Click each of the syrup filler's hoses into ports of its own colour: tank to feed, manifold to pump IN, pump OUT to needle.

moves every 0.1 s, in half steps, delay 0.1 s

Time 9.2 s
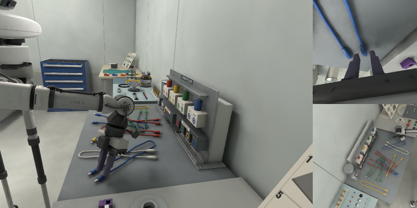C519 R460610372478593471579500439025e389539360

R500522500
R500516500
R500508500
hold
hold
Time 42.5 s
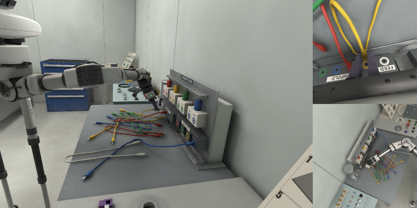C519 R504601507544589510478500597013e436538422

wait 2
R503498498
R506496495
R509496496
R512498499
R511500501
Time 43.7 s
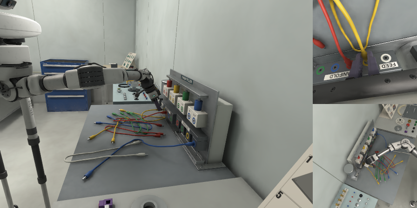C519 R509601508544589510478500597013e437539424

R511502501
R517502502500500497500
R520500503
R525500503502500493500
R529500505
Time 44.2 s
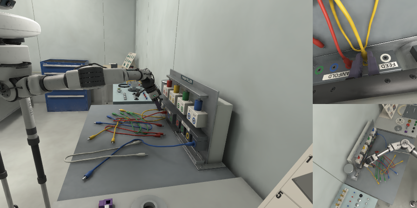C519 R509601508542590510477500597013e437540425

R534500504
R538500506503500490500
R501504502500500500500
hold
R497506500
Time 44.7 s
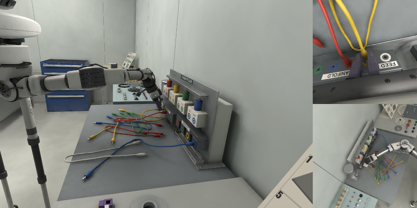C519 R509601508541591509477500597013e437540426

hold
hold
hold
R497500500500500503500
R494498499499500506500
R496500501499500506500
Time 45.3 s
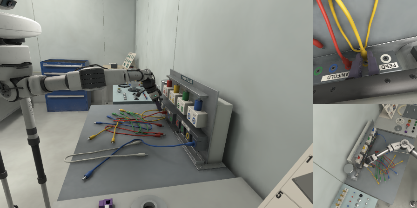C519 R509602508541591509477500597013e438541426

R497500500
hold
hold
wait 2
R494500499500500497500
R487500500
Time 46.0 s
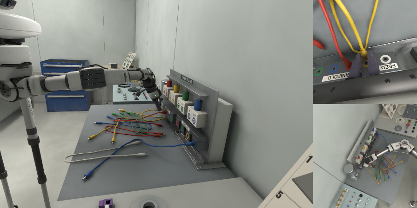C519 R508601508539592509477500597013e438541426

R483500498501500494500
R484498499501500494500e496488488
R490500500e496490491
R496500501e499496498
Re500500500
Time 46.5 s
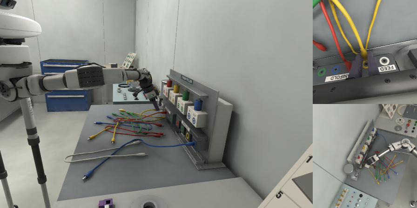C519 R505601508542590510477500597013e437539423

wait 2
R503498498
R506498498
R508496497500500503500
R508498497
R509498498
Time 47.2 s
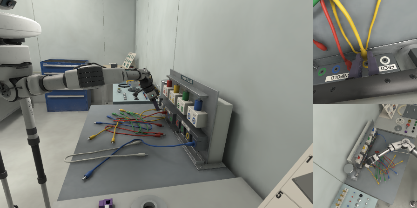C519 R506601507541591509477500597013e437539423

R508500501
R510500503
R510502503
R510502503
R512502503
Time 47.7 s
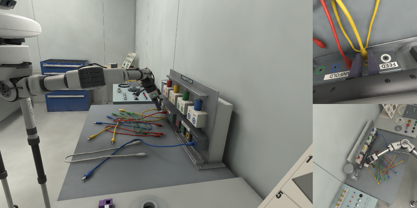C519 R508601507541591509477500597013e437540425

R512504503
R511504504500500497500
R512500503
R514498505
R516498505502500496500
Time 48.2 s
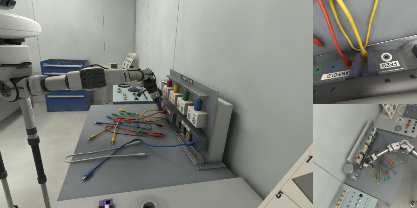C519 R511601508541591509478501597013e438541427

R516498505
R500500500500500500500
R500498500500498497500
hold
hold
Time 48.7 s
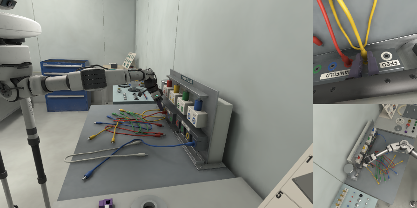C519 R512601508541591509478501597013e438541427

hold
hold
R501498502502500499510
R501496502503500498508
hold
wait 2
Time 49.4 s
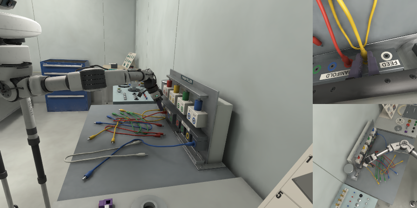C519 R512601508542590510477500597019e438541426

hold
R499502498
R497502500500500497500
R496502501
R494502499502500496500
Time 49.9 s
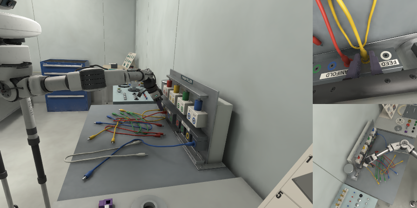C519 R511601508544589510477500597021e438541426

R494502499502500496500
hold
hold
R500500500500500500479
hold
hold
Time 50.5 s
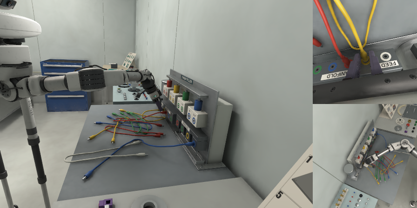C519 R510601508545588511477499597021e437541424

hold
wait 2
R501500502
R504500502
R510500503
R514500505500500497500
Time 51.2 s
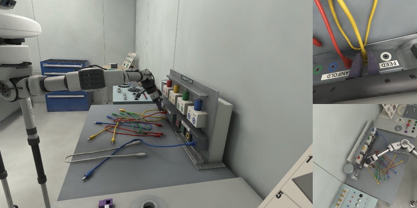C519 R510601508545589511477500597013e437541424

R516500505501500494500
R522500506502500493500
R526500508504500492500
R529500508
R532500508504498489500
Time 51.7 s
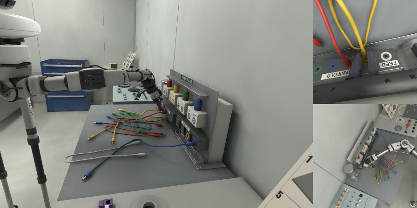C519 R511601508545589510478500598013e438542425

R532500508503498488500
R533500510
R537500512505498486500
R501506502500500500500
hold
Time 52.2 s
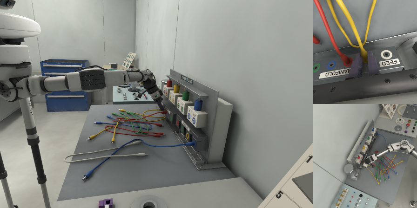C519 R513601508546588510478501597013e438542426

hold
hold
hold
hold
R496506501499500506500
R493504500499500508500
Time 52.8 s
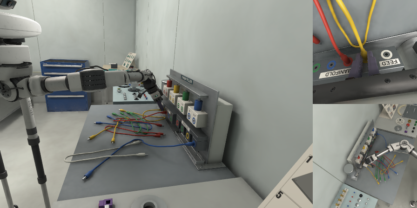C519 R513601508546588510478501598013e438542426

R491504502499500508500
hold
hold
R500500500500500500500
hold
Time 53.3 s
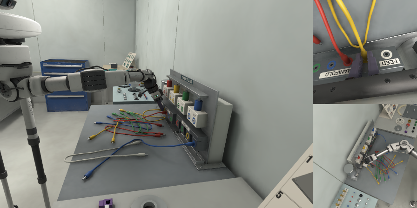C519 R513601508544589509478501598013e438542427

hold
hold
R500500500500500500512
hold
hold
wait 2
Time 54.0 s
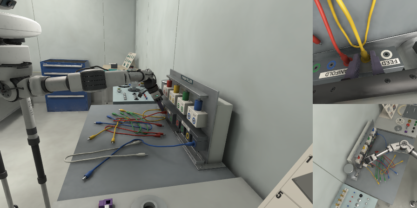C519 R513601508545589509478501598025e438542427

R494498499500500503500
R486494498
R482484493500500503500
R483476485500500503500
R480470467
R477470447e484476447
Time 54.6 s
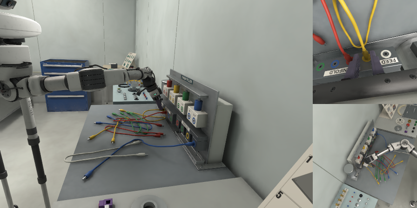C519 R510598507543590509478500598025e437541424

R474472424500500503500e475472428
R474482404e470482415
R475492385500502503500e461488404
R475502375500502503500e453492400
R475506368498502504500e445498399
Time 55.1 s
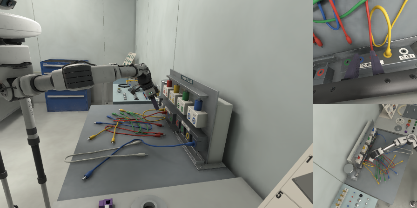C519 R504592486542590509479500598025e430536405

R475510368499502506500e440504402
R475510368e435510406
R475510368500502503500e430508412
R473510367498502504500e426506420
R475510368e425508429
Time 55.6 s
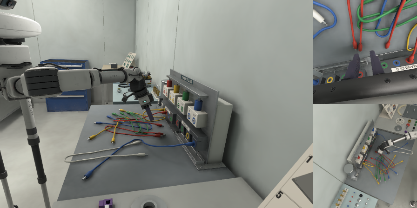C519 R497594452540591508480500598025e414537379

R476512370501502504500e425514434
R477516371501502504500e428520442
R478522383e436522453
R480526402e444518463
R484526424500500503500
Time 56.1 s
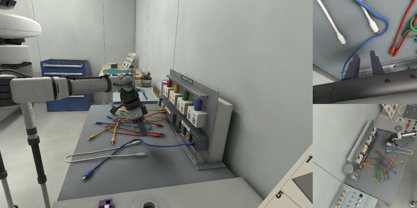C519 R491597419537592508481499598025e395541363

R489526443
R493522465498502501500
R498516484
R499508496
R500504500
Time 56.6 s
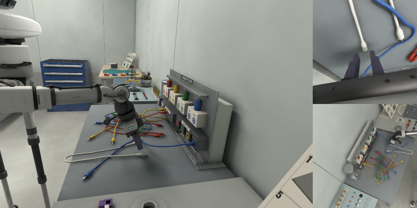C519 R488603406537593507482500598025e388544358

hold
hold
R500506500
R501514502
R501526502
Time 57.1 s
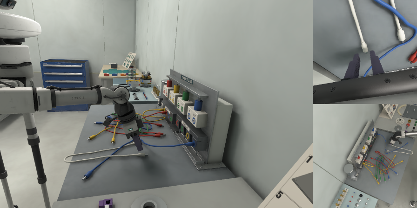C519 R488604406537593507482500598025e388545358

R501532502
R501532502e503508500
R500526503
R500518500
R499512498
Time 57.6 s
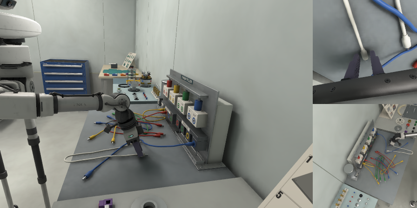C519 R489612406537593507482500598025e389548358

hold
R500502500
R500500500502500499475
hold
hold
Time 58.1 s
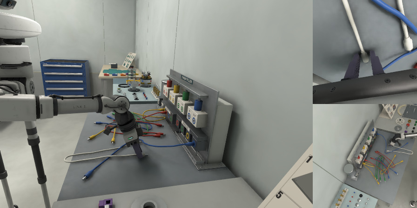C519 R489613406537593507482500598025e389549358

R501500502
hold
hold
hold
hold
R500494500
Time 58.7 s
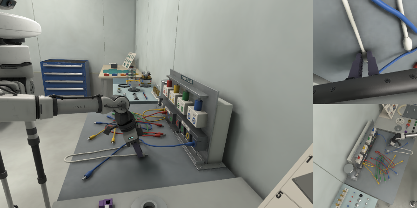C519 R489613406537593507482499598013e388549358

R498486501
R493474500
R486466501
R470456503
R452448506e461464489
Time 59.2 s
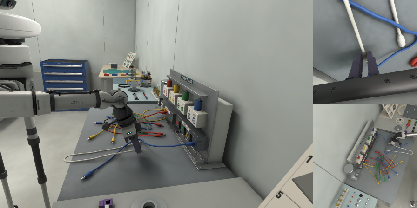C519 R487607406537593507482500598013e387547358

R430444511
R412442517500498500500
R398444525e426466486
R392446537500498500500e424462490
R396448552e440460498
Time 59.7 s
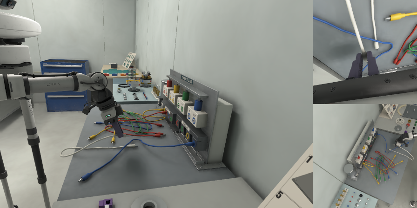C519 R466592411538592507481500598013e372538354

R407450566500498500500e460462503
R425456583e490460510
R443464597502498499500e522460519
R471474610e573482522
R496482619500498497500e608488533
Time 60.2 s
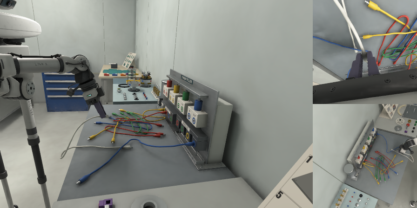C519 R446580431539592508480500598013e365528355

R519494624e639504547
R534502623500498497500e644502566
R550510621e641508579
R560514618500498497500e634522586
R568520615
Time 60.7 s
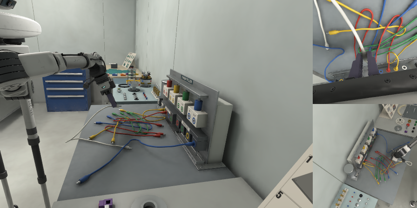C519 R453580462540591508479500598013e398527369

R572522611500498497500
R577522607502498496500
R580522605e573512602
R586524603e565514604
R588524602e556518603
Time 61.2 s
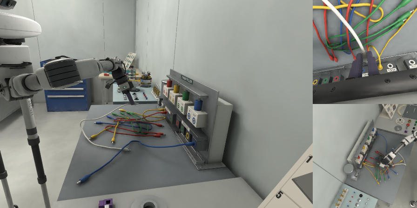C519 R472587491540591509478500597013e424531395

R587524597502500496500e548524602
R584524590e539526596
R576526576e529528584
R566528560502498499500e522528571
R554530544e514526555
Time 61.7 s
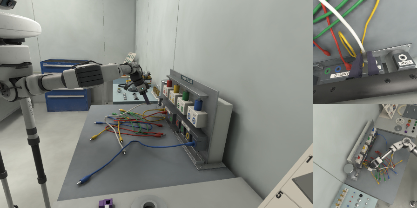C519 R492594514541591509478500598013e436537422

R542530528
R528526514
R519520505
R511516501
R506510501
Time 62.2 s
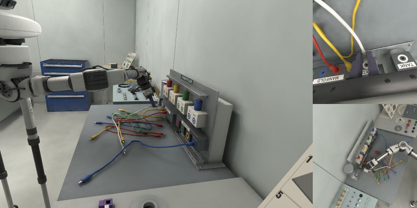C519 R500601519541591510477500597013e439543431

R502504499
hold
hold
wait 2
R504498499
R506498498
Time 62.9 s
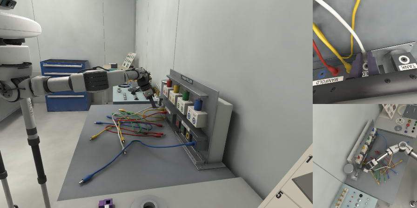C519 R500602519541590510477500597013e439544431

R508498497
R508496497
R509496498
R508500501
R510502503
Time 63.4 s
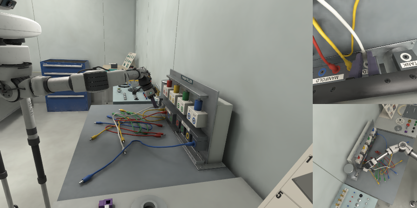C519 R503601519541590510477500597013e439544432

R511502501
R511500501
R510502503
R510502503
R511504504
